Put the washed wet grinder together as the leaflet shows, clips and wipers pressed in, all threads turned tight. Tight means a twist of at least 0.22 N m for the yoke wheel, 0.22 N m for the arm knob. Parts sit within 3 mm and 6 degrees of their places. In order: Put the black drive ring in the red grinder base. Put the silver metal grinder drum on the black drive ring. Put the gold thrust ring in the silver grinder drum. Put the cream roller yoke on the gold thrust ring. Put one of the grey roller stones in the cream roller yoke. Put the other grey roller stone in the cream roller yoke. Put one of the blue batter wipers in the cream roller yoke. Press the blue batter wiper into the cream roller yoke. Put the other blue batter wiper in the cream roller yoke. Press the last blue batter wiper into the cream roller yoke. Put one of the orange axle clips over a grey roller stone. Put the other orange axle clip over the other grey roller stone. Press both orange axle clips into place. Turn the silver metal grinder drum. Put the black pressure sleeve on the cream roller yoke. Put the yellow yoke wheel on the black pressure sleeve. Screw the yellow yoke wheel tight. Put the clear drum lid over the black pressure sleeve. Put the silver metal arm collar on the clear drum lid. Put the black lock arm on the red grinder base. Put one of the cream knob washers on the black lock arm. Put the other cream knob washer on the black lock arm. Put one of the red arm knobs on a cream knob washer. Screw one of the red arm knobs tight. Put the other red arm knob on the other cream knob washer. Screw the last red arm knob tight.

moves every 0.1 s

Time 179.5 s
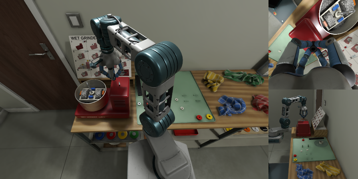C552 R465614360501600499485501599019t500482656i519500656m500520657r481500657e511550306

R435505506501490501500t500512494i483501491m499480489r518501490
R438505506501491501500i482501491m499479489r519501490
R446504505501492501500i482501491m499479489r519501490
R455503505500494501500i483501491m499479489r519501490
R469502504500496501500i483501491m499480489r519501490e478518514
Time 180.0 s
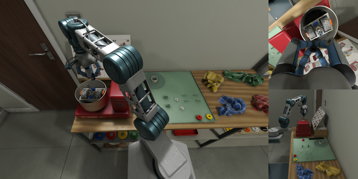C552 R435616363501600499470501595018t500482656i519500656m500520657r481500656e488559315

R481501503501498501500i483501491m499480489r518501490e489513511
R491500502i483501491m499480489r518501490
R496500501t500510496i486501493m499483491r515501492
Rt500508497i489501495m499486493r512501494
Ri489501495m499486493r512501494
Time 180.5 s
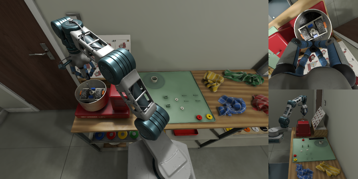C552 R429617364500600500468500595019t500482657i519500656m500520657r481500657e484563318

Ri489501494m499486493r512501494
Rt500507497i490501495m499487494r511501495
Ri490501495m499487494r511501495
Ri491501496m499488494r511501495
Ri491501496m499488494r511501495
Rt500506497i491501496m499488494r510501495
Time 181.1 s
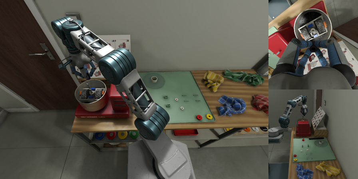C552 R429617364500600500468500595019t500482657i519500656m500520657r481500657e484563318

Ri491501496m499488494r510501495
R499500497i492501496m499488494r510501495
R496501491i491501496m499488494r510501495
R495503487i491501496m499488494r511501495e497494490
R496504488t500507497i491501495m499487494r511501495e497494488
R497506492i490501495m499487494r511501495e498495491
